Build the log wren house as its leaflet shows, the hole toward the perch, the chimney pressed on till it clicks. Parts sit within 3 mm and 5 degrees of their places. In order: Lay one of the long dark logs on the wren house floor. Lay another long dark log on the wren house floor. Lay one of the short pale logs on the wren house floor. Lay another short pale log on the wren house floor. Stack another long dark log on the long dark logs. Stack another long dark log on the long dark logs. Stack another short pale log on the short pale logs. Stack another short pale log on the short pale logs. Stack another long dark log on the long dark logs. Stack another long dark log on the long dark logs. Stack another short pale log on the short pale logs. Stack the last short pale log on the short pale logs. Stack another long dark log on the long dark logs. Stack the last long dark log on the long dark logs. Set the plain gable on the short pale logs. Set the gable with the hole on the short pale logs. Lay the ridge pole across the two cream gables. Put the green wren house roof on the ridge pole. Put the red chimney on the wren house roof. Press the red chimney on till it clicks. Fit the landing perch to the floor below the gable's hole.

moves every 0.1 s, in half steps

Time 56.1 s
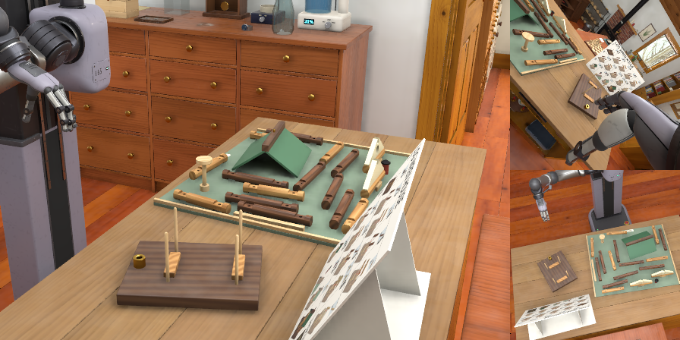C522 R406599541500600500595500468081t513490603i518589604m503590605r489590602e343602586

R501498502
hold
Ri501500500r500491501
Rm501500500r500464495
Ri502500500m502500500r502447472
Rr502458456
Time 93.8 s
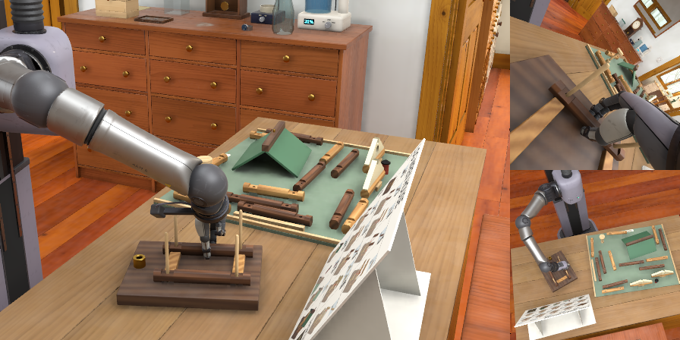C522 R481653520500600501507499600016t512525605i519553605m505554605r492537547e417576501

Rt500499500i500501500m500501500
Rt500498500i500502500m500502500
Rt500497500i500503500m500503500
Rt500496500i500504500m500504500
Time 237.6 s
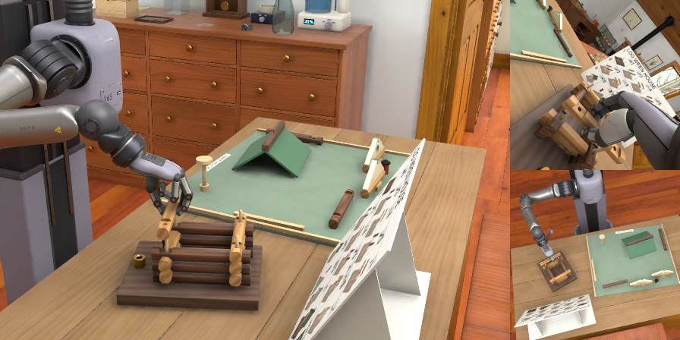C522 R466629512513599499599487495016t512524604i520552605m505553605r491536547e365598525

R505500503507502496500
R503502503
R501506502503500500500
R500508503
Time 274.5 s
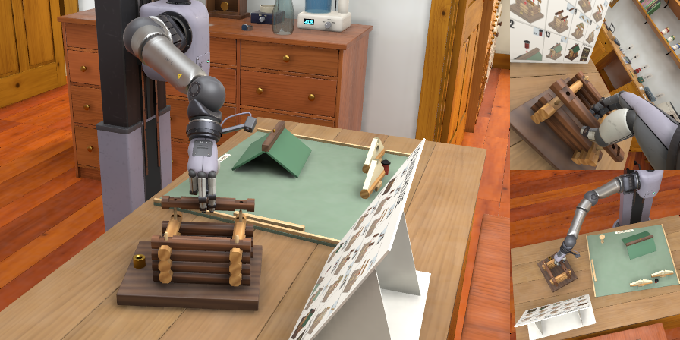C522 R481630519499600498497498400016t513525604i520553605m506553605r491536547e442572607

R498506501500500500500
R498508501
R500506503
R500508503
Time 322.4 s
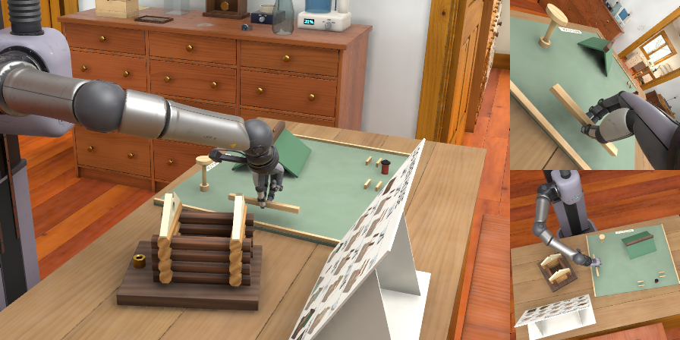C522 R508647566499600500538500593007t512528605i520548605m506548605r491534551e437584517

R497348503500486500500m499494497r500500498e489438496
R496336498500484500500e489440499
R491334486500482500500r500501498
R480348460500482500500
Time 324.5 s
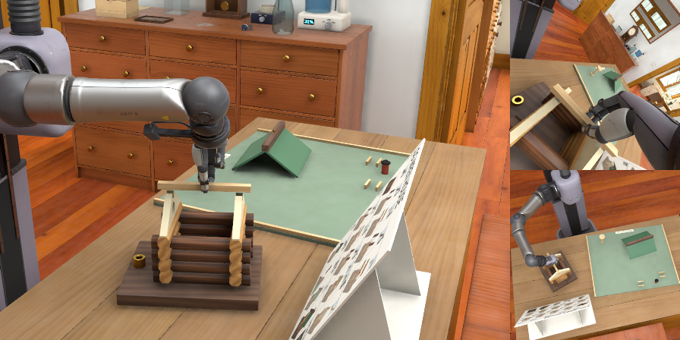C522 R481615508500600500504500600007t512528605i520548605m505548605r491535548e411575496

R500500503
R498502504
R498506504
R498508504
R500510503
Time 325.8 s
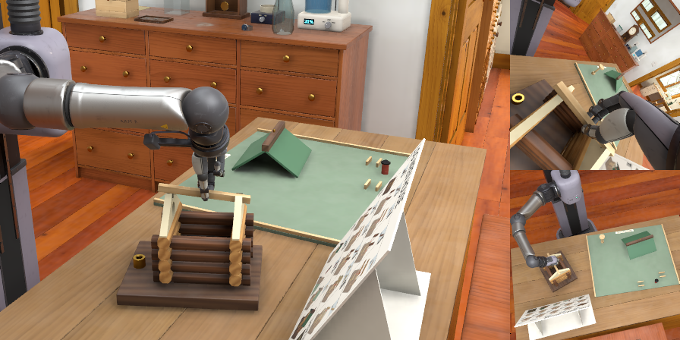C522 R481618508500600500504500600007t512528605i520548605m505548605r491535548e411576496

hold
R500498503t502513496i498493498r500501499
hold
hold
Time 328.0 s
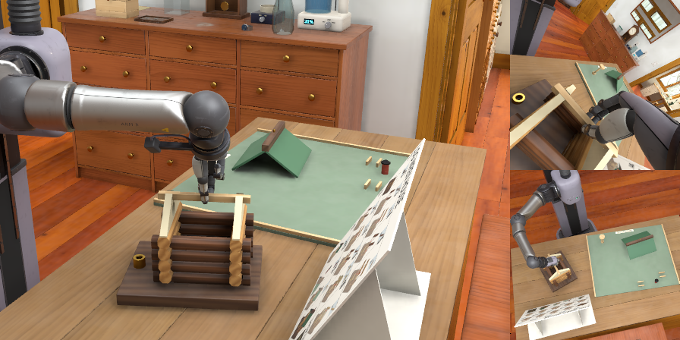C522 R481620508499600500504500600007t512528605i520548606m505548605r491536547e411576496

R498498501t501510497i499494497m500496498
Rt500504499i500498499m500498499
Rt500499500i500501500m500501500
Rt500498500i500502500m500502500
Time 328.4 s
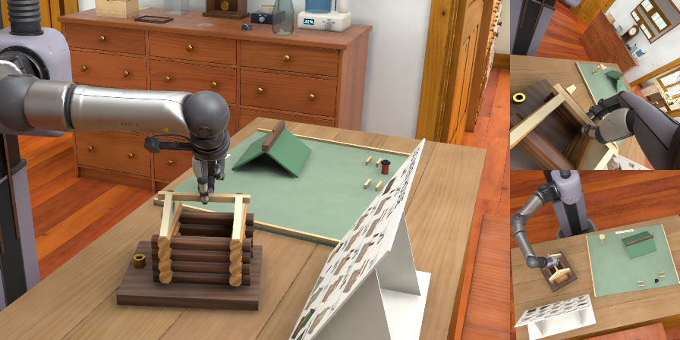C522 R481620508499600500504500600009t512527605i520549605m505549605r491536547e411576496

Rt500497500i500503500m500503500
Rt500496500i500504500m500504500
Rt500492499i500510500m500509500r500499503
Rt500494500r500499504
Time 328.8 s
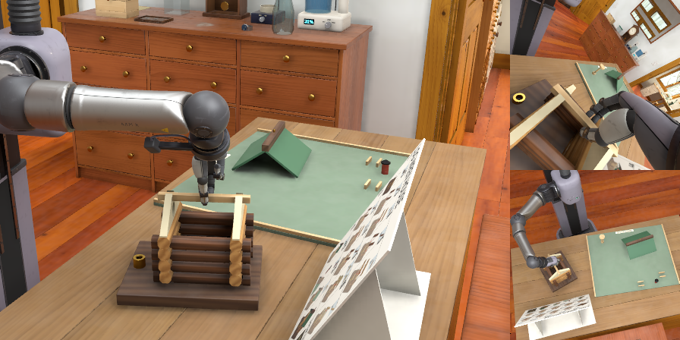C522 R481620508499600500504500600019t512522605i520554605m505554605r491536547e411576496

Rr500499504
Rr500499505
R500496503t501500500r500499504
R500480503r500499504
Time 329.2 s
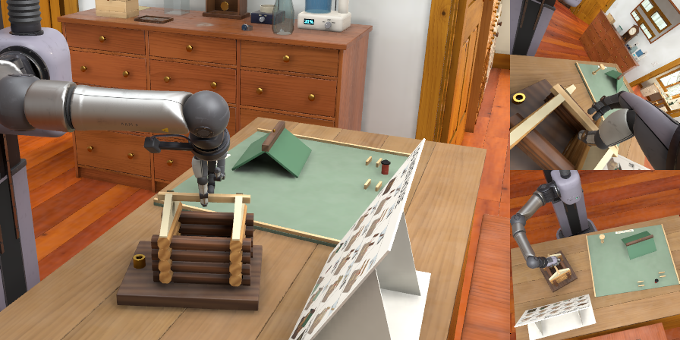C522 R481620508499600500504500600029t512518605i520560605m505559605r492534553e411576496

R501460507500504500500
R508452538500526500500
R518458576500550500500
R529472608500570500500
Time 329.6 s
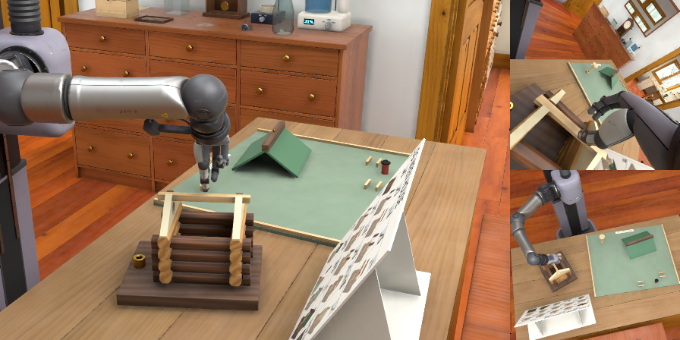C522 R483614513499600500516500599028t513519605i520560605m505559605r492534556e409574495

R533484625500580500500
R536492631502584499500e482482497
R536496631500582497500e495478504
R531498617502574496500
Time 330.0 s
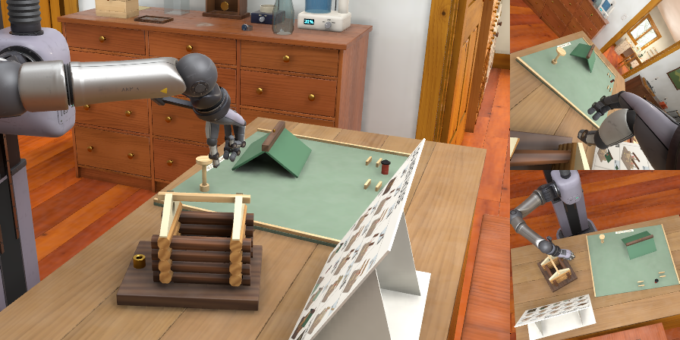C522 R488612533499600500560501580028t513519605i520560605m505559605r492534556e406570495

R527498599502560496500
R518498566503540497500
R508498535
hold
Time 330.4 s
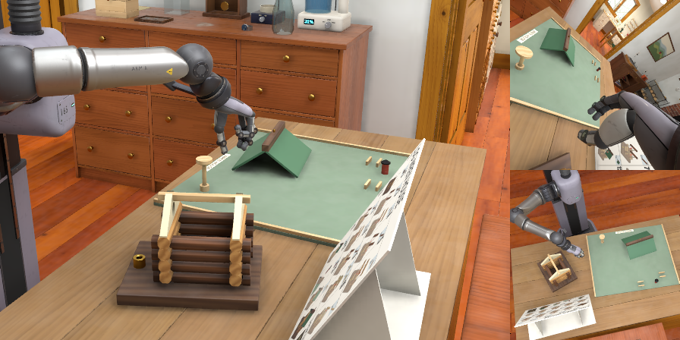C522 R492612546500600501579499561028t513519605i520560605m505559605r492534556e408565497

R500500503500502500500
hold
hold
B500502500
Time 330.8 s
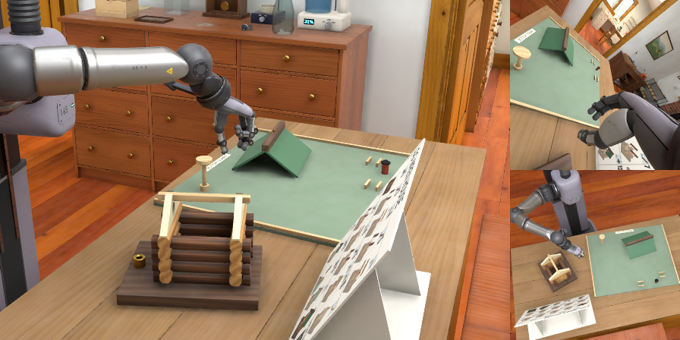C522 R492612547500600501580499560028t513519605i520560605m505559605r492534556e408565497

B500510500
R498498504 B501523499
B501536498
B501546497
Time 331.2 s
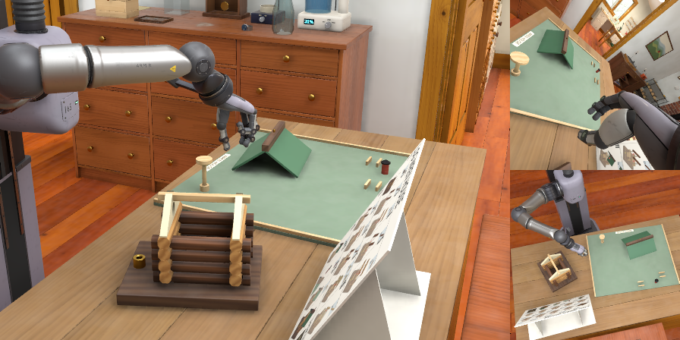C522 R493612554500600501580499560028t513519605i520560605m505559605r492534556e410565506

B501554497
B502560497
B502564497
B502565497
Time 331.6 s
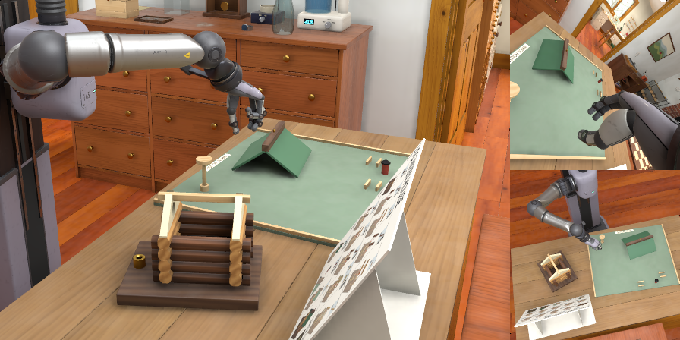C522 R497612578501600501580499559028t513519605i520560605m505559605r492534556e413565530

B502563497
B502558498
B501551498
B501542498
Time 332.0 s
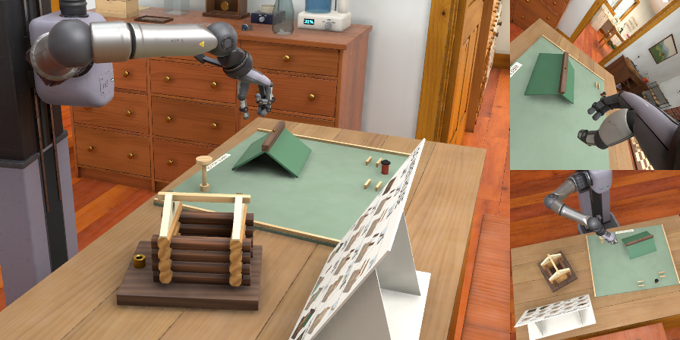C522 R502612603500600500581499559028t513519605i520560605m505559605r492534556e417565555

B501531498
B500519499
B500508500
hold
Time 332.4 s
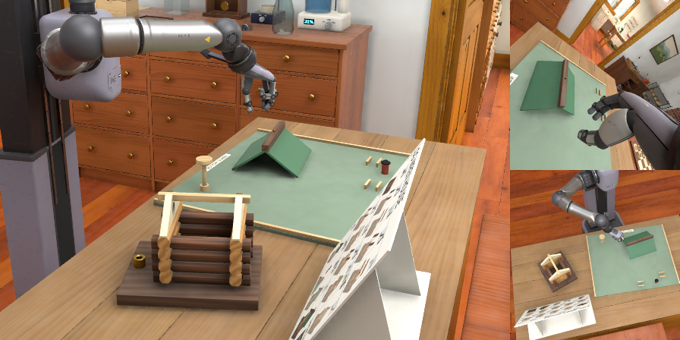C522 R504612612500600500581500559028t513519605i520560605m505559605r492534556e419565564

hold
hold
hold
R500498510500502500500
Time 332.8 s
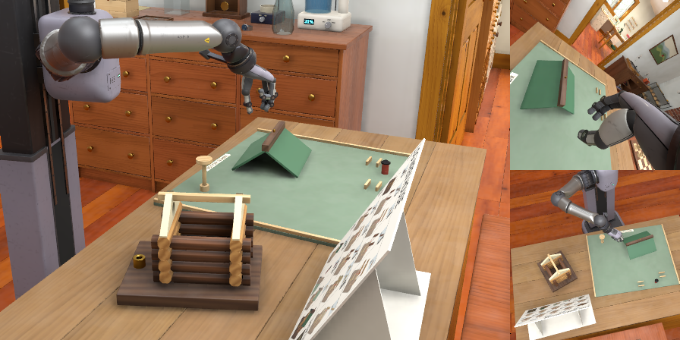C522 R504612611500600501581499559028t513519605i520560605m505559605r492534556e419565564

R507498531500514500500
R517498558500528500500
R528498596498548501500
R536500626498562501500e573424585
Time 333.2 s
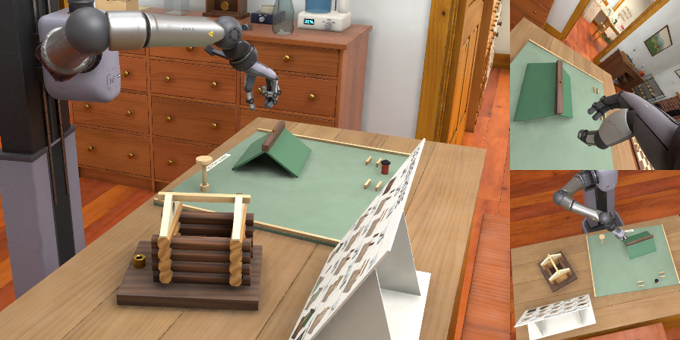C522 R506612619500600501588500547028t513519605i520560605m505559605r492534556e423560568

R540506643499570498500e587420615
R540518646499574498500e595432637
R536546629500574497500e593456644
R530572605502572499500e586488636
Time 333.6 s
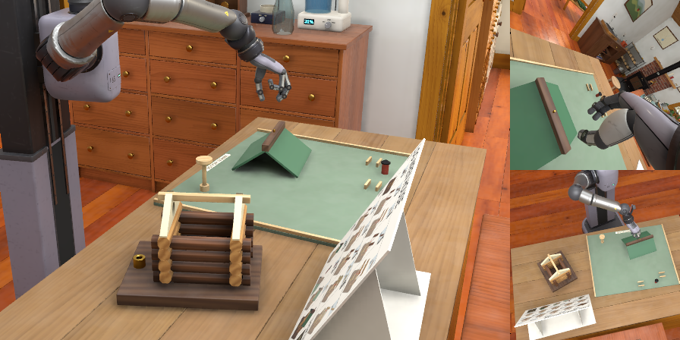C522 R513615642499600499600501507028t513519605i520560605m505559605r492534556e438548589

R519590570502560499500e570512608
R509590539502548499500e554526578
R503574516502530499500e537526545
R499556506e523524522
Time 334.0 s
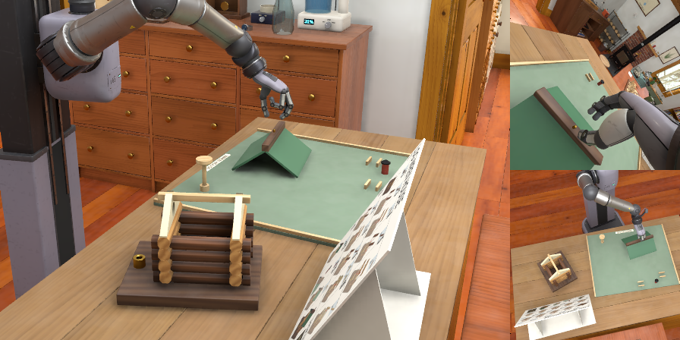C522 R515630651499600499597501477028t513519605i520560605m505559605r492534556e449551604

R498532501
hold
hold
hold
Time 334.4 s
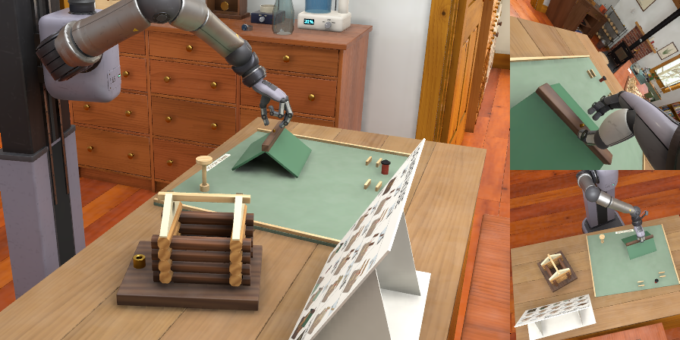C522 R515634651500600500597500475028t513519605i520560605m505559605r492534556e450553605

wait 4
R499500498
hold
hold
R498498501
hold
hold
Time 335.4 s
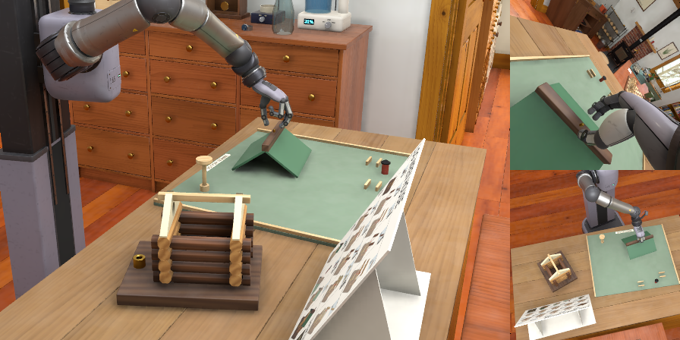C522 R515634651500600500597500475028t513519605i520560605m505559605r492534556e450553605

R500516503
R500534503
R500548503499500498500
R498546501
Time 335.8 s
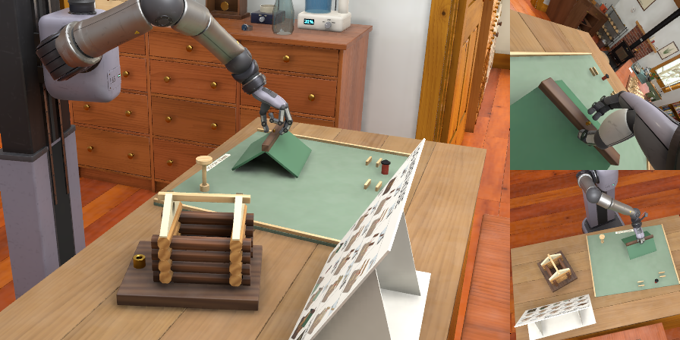C522 R515639651500600500597500475028t513519605i520560605m505559605r492534556e452555606

R498530501
hold
hold
R498500501
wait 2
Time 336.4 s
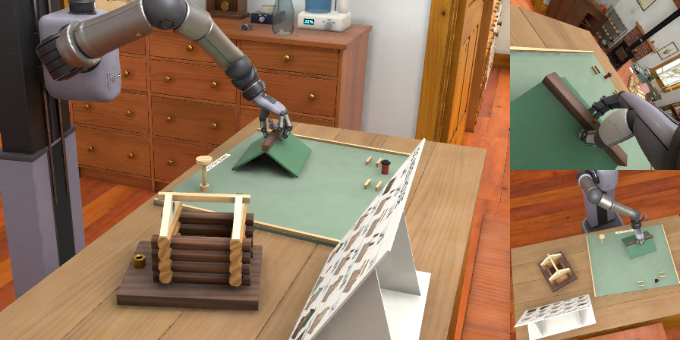C522 R515642651500600500597500475028t513519605i520560605m505559605r492534556e453557607

Rt500506500i500495500m500496501
hold
Rt500506500i500494500m500495500
Rt500505500i500494500m500494500
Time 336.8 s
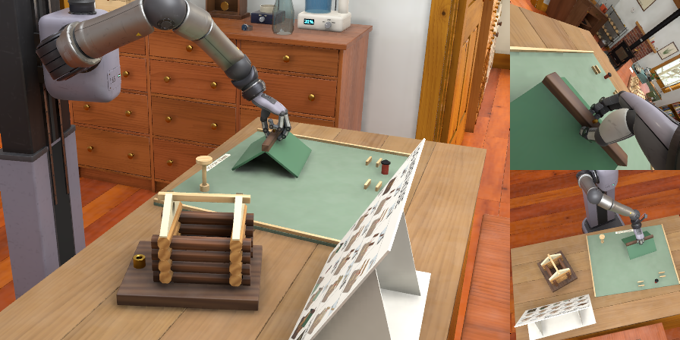C522 R515643651500600500597500475018t513524605i520554606m505554605r492534556e453557607

Rt500501500i500494500m500494500
Rm500497500
Rt500509497i499496498m500497498r500500499
Rt501518494i498494497m500495496r500500497
Rt502523492i498492497m499492496
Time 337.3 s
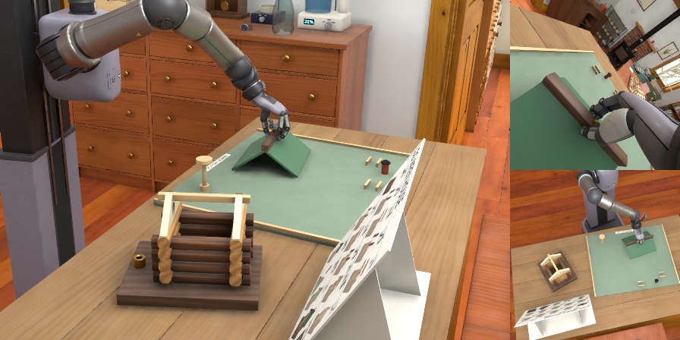C522 R515643651500600500597500475014t513525604i520552605m505552605r492534554e453557607

Rr500500498
R498490501t502520493i499490497r500500498
R498476501m500491496r500500498
R498448501500504500500r500500498
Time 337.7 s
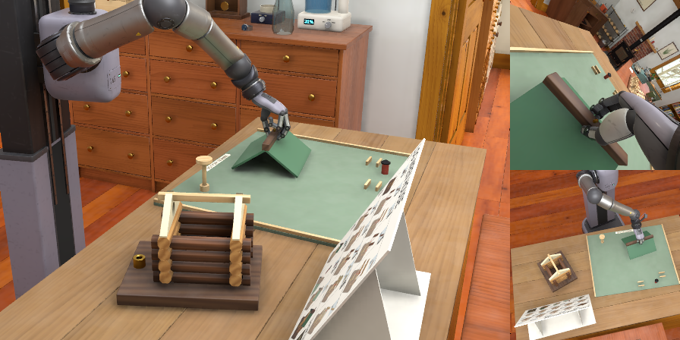C522 R515642651500600500597500475013t512527604i520552606m505552605r492534551e452556607

R498416501500510500500e477464491
R498384501500518500500r500500498e471454493
R498358501500524500500e465446498
R499340498500530500500e460442505
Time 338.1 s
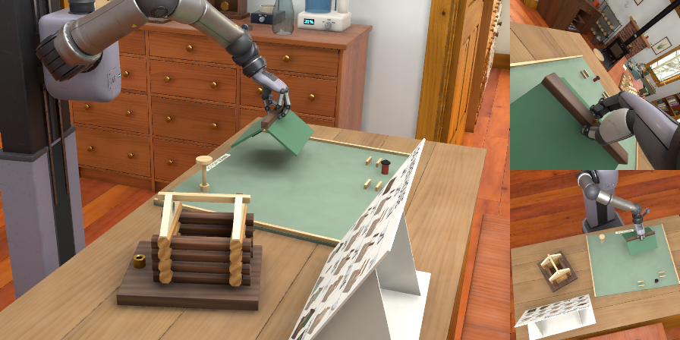C522 R515625651500600500594500467013t512527604i520552606m505552605r492534549e448549606

R496334493500532500500t503519493r500501498e458444509
R489346468500534500500e455448496
R480368431500534500500e449456472
R469404393500534500500e443468446
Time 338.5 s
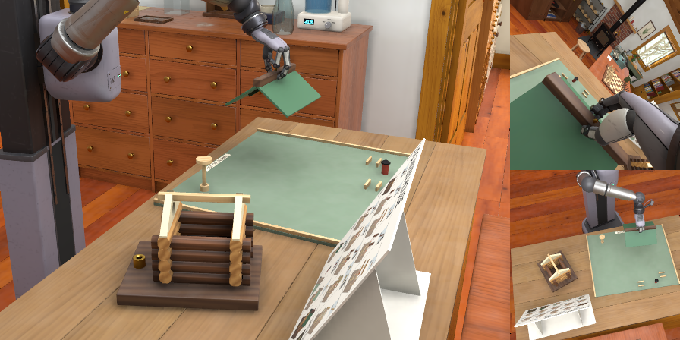C522 R514599646500600500586499449013t513527604i520552606m505552605r492535547e440540605

R463444364500532500500i498490496r500501499e439482426
R459476347498532501500e437494417
R459492343498534501500e437504417
R457498341498534501500e437510420
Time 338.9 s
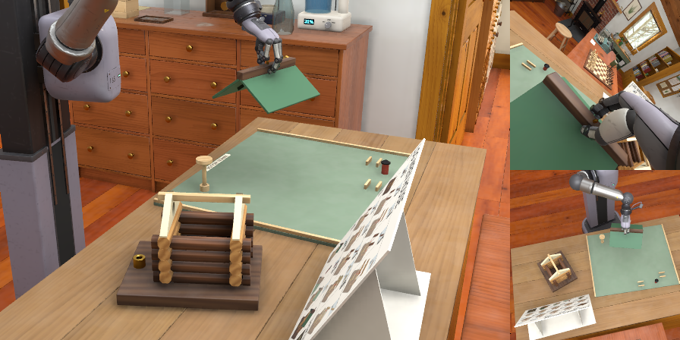C522 R508592621500600500575500434013t513527604i520552605m505552605r492536547e430538592

R459498343500534500500e436516423
R457498341500534500500e437522427
R457500341500534500500e440526433
R459500343498534501500e443530440
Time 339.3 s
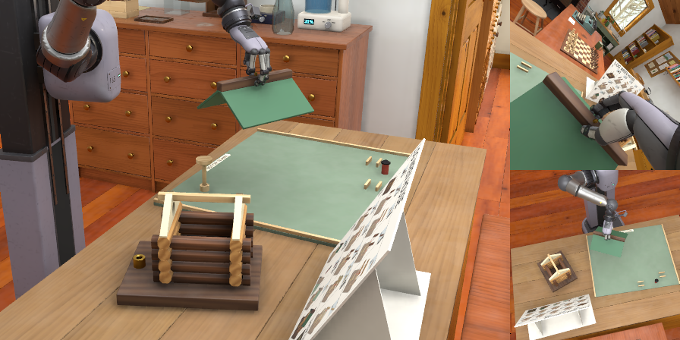C522 R502592594500600500560500420013t513527604i520552605m505552605r492536547e419541579

R459498343498534501500e446532446
R459498343498534501500e451534453
R459498343498534501500e454534457
R459498343498532501500
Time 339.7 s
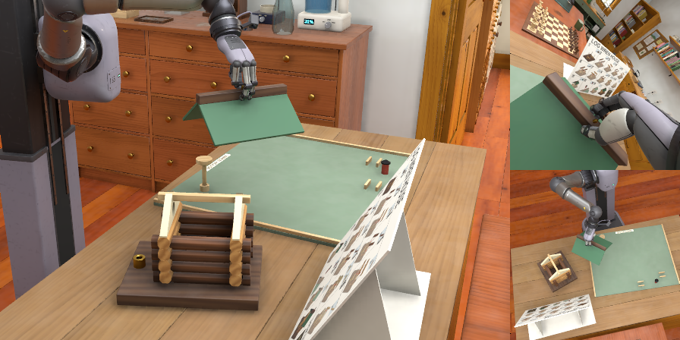C522 R495592566500600500543500410013t513527604i520552605m505552605r492536547e410547570

R459498343498532501500
R459498343500534500500
R457498341497534500500e489530480
R459502343497534500500
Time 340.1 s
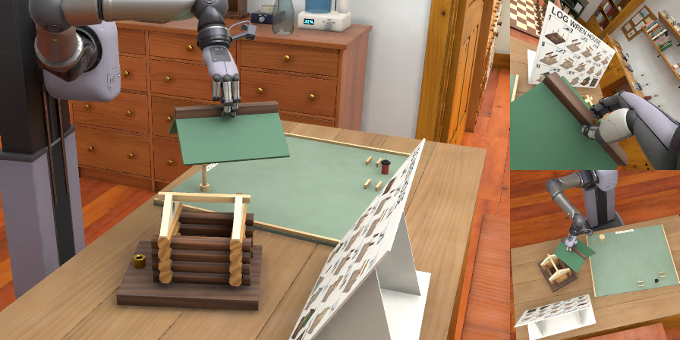C522 R488592539500600500525501403013t513527604i520552605m505552605r492536547e406551566

R459508343497534500500
R461526356497532500500
R469552380497530500500
R477574415498526501500
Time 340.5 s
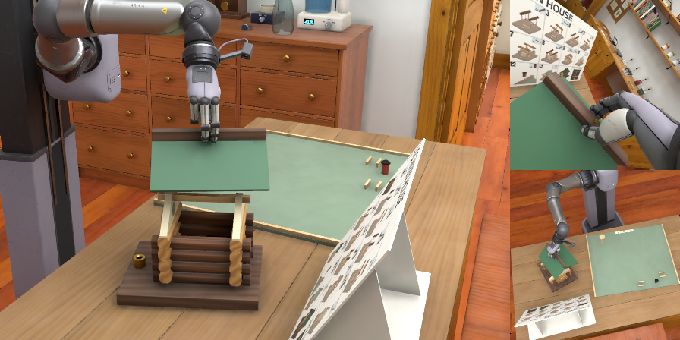C522 R482597514499600500506500400013t513527604i520552605m505552605r492536547e409556564

R487582453500520500500e521536488
R495572481499514498500
R499554496
R498534501
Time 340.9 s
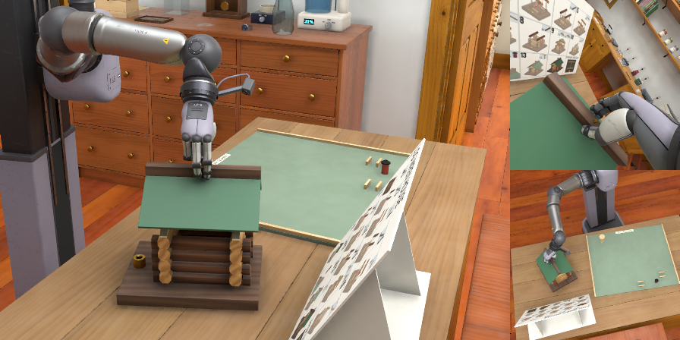C522 R480609507500600500496500400013t513527604i520552605m505552605r492536547e411561562

hold
hold
hold
hold
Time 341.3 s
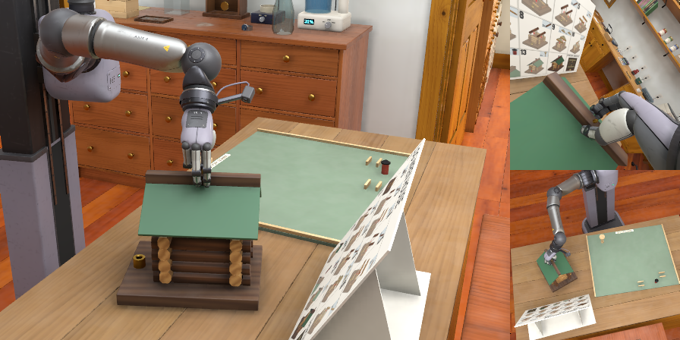C522 R480612507500600500496500400013t513527604i520552605m505552605r492536547e411562562

hold
hold
hold
R500494503
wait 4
R500498503
R501498504
hold
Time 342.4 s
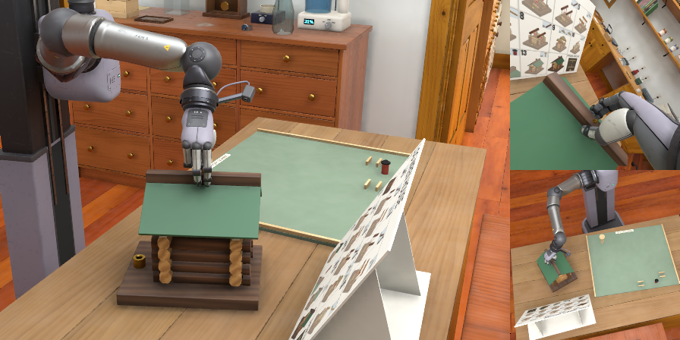C522 R480612507500600500496500400013t513527604i520552605m505552605r492536547e411562562

R501502504
R500506503
R500508503
R498508504
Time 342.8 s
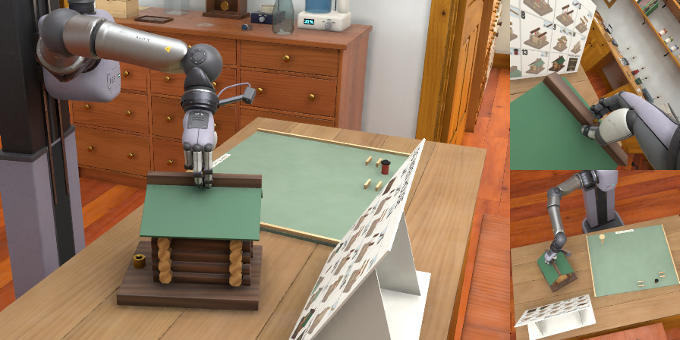C522 R481613508500600500496500400013t513527604i520552605m505552605r492536547e412562562

R498506504
R497506503
R498506501
R498506501
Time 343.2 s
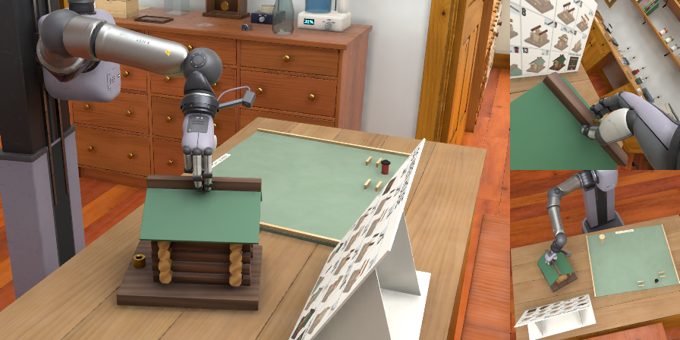C522 R481614508500600500496500400013t513527604i520552605m505552605r492536547e412562562

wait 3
Rt501510497i499495498m500495498
R500498503t500499500i500499500m500499500
Rt500498500i500501500m500501500
Rt500498500i500503500m500503500
Rt500497500i500504500m500504500
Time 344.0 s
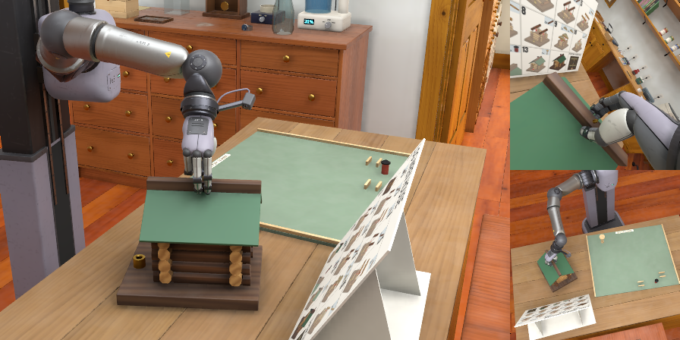C522 R481615507500600500496500400017t513524605i520554605m505554605r492536547e412562562

Rt500493500i500508500m500508500r500499502
Ri500506500r500499504
Rr500500505
Rr500499505
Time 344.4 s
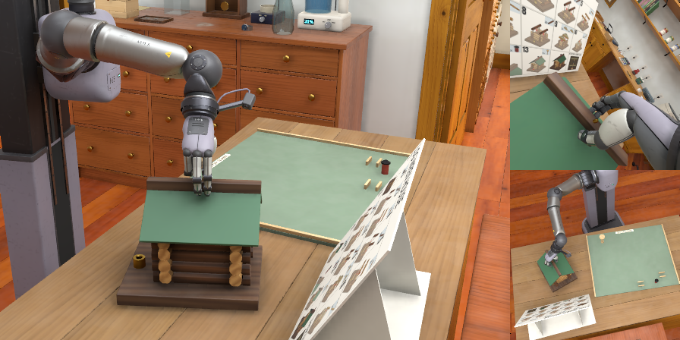C522 R481615508500600500496500400031t513518605i520561605m505561605r492535550e412562562

Rr500499504
R500488503r500499503
R500472503r500500502
R505450509500494500500
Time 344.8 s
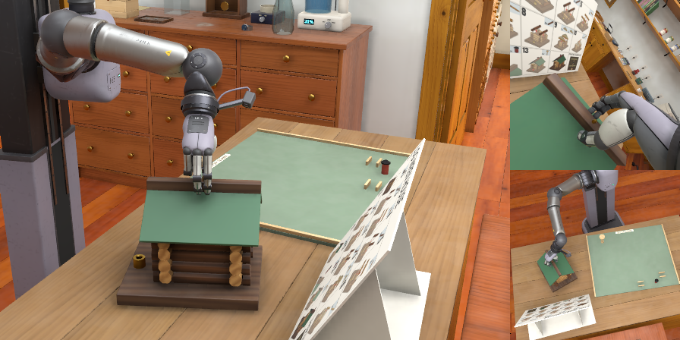C522 R481614508500600500496500400032t513517605i520561605m505562605r492534555e412562562

R512428518500484500500r500500501
R533422540500474500500
R559434568500466500500e513476515
R581456592500460500500e527478520
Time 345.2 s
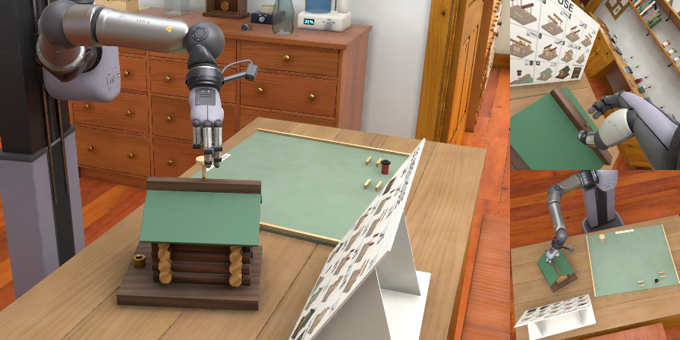C522 R485602513500600500509500400032t513517605i520561605m505562605r492534555e412558564

R594478604500458500500e536484522
R594490604500460500500e543486524
R588494598500462500500
R576498586502466499500
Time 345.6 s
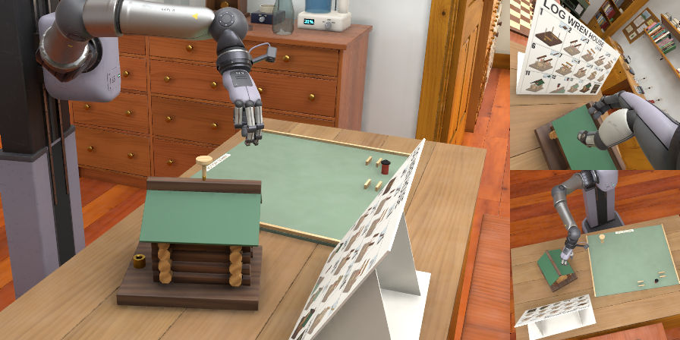C522 R501599530500600500532500405032t513517605i520561605m505562605r492534555e419555568

R564498572502472499500
R545498551502480499500
R524498529
R509498514
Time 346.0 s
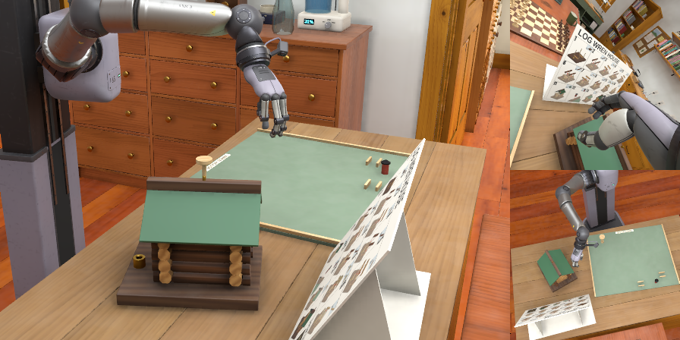C522 R510600540500600500544500410032t513517605i520561605m505562605r492534555e424554571

hold
hold
B501500501
B507505508
